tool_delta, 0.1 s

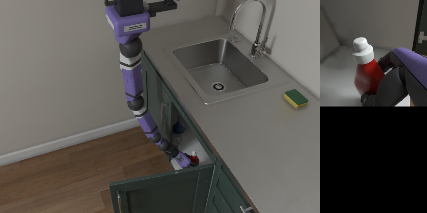R 227 1585 1183, 65 68 33, 45 1 -89, 44, tips 15 15 122, 21 75 123, 4 74 123, -13 72 119, -27 68 108. Base. Camera 1886, 1 68 73, 100 -1 0

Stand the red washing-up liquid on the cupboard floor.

R497501503500500500485t504527493i499484497m500489497r501497500l500501500
